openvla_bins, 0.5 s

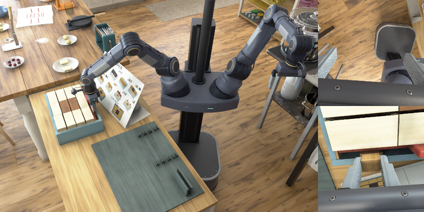R -374 7 1677, -2 72 70, -43 -64 64, 29. L 569 -90 1340, -2 72 70, -100 -4 1, 110. Base. Camera 1314, 2 -72 -70

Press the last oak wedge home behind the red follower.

128 142 142 128 128 128 46 129 128 128 128 128 128 255 128 128 128
